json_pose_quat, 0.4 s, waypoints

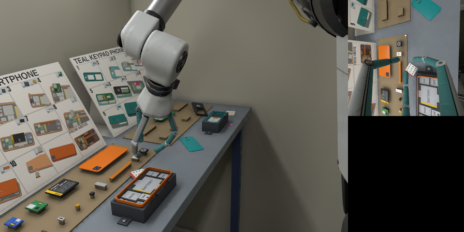R 421 -368 72, 30 -36 -88, -58 66 -47, 45, tips 0 -28 200, 25 14 200, -25 14 200. Base. Camera 204 380 431, 17 -93 -33, -99 -17 -4
{"arm": {"position": [0.421, -0.368, 0.072], "rotation": [0.081, -0.341, 0.908, -0.230], "gripper": 0.045, "thumb": [0.000, -0.028, 0.200], "index": [0.025, 0.014, 0.200], "middle": [-0.025, 0.014, 0.200]}, "base": [0.000, 0.000, 0.000]}

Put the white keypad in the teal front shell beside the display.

{"arm": {"position": [0.434, -0.339, 0.050], "rotation": [0.093, -0.369, 0.897, -0.224], "index": [0.025, 0.015, 0.200], "middle": [-0.025, 0.015, 0.200]}}
